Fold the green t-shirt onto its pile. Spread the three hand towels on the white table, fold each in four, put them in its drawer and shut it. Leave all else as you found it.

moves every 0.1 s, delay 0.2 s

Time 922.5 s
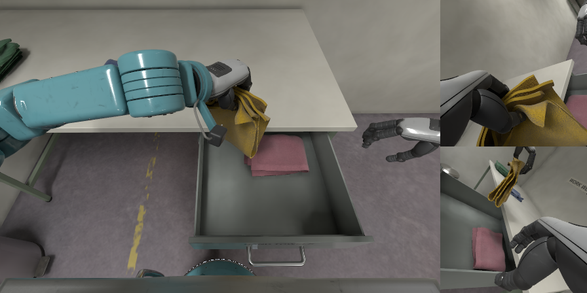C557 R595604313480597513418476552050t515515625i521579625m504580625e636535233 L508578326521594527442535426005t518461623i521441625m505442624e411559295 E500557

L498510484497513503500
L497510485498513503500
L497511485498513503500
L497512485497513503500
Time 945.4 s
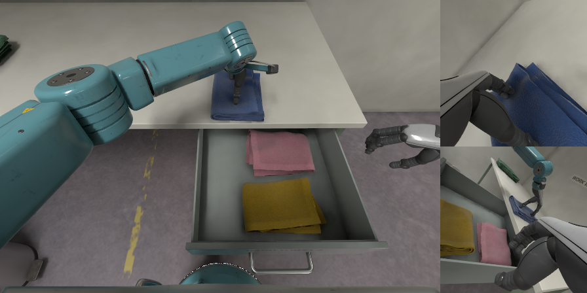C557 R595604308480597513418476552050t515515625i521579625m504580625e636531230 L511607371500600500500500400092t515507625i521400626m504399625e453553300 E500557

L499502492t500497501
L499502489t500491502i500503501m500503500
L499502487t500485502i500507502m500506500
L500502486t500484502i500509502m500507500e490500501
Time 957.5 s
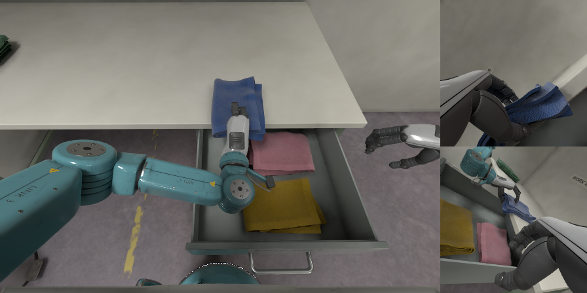C557 R595604308480597513418476552050t515515625i521579625m504580625e636531230 L511610339500559581500581441039t515479624i521426625m504425625e441582287 E500557

L500499499t500498500i500503500m500504500
L500499500499500500500t500495499i500504500m500503500
L500499500t501486496i500510498m500507499
L500499500t502473490i499519494m500510497
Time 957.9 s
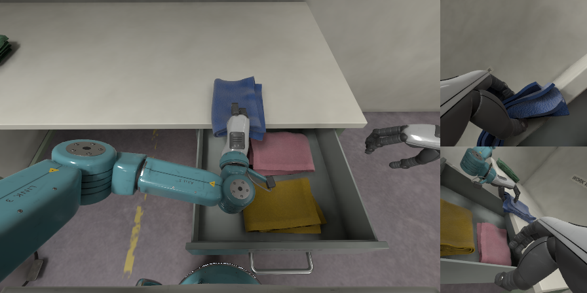C557 R595604308480597513418476552050t515515625i521579625m504580625e636531230 L511610339500559581500581441027t516472624i521432625m504430625e440581287 E500557

Lt503474490i499518494m500511497
L500499499499500500500i499515494m500508497
L500499499t502481492m500507498
Lt502481492i500517494m500507498
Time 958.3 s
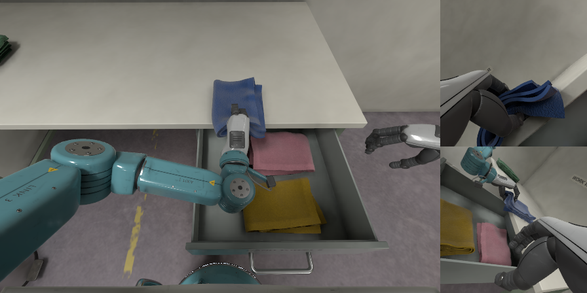C557 R595604308480597513418476552050t515515625i521579625m504580625e636531230 L511609339500560580500580440008t516460621i520439623m504437623e440581288 E500557

L500499500t502480491
L500499499499500500500i500518494m501508498
Lt502479490i499519493m501508497
L500499500t502478490
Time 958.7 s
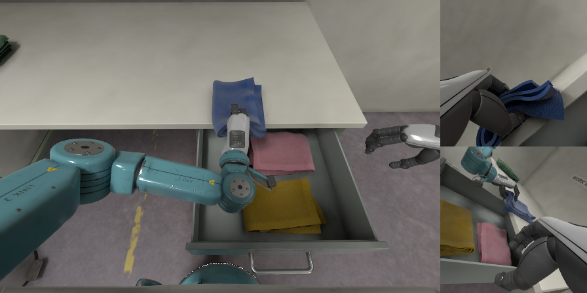C557 R595604308480597513418476552050t515515625i521579625m504580625e636531230 L511609339500561580500580439006t517460621i521439624m504439624e440581288 E500557

L500499500t502477490i499519493m500508497
Lm500509497
Li499520492
Lt502476489m500509496
Li499521492m500509496
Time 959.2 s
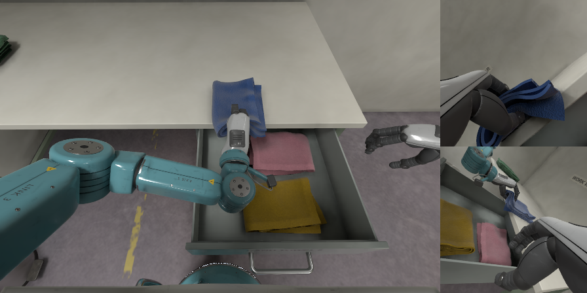C557 R595604308480597513418476552050t515515625i521579625m504580625e636531230 L511608339500561579500579439005t517460622i521440625m504441624e440581288 E500557

hold
Lt502475488m501510496
hold
Lt501474488i496520491
Lt501473488
Li497521491
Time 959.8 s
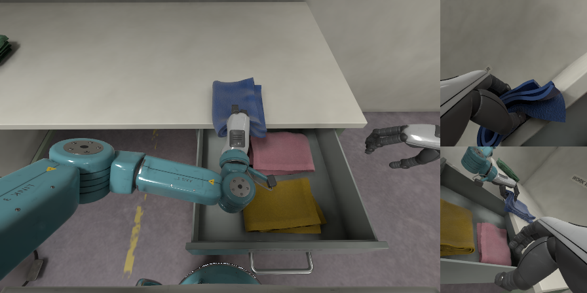C557 R595604308480597513418476552050t515515625i521579625m504580625e636531230 L511608339500561579500579439005t518461622i524441625m505441625e440581288 E500557

Lm500510496
Lt502473487
hold
Lm500511495
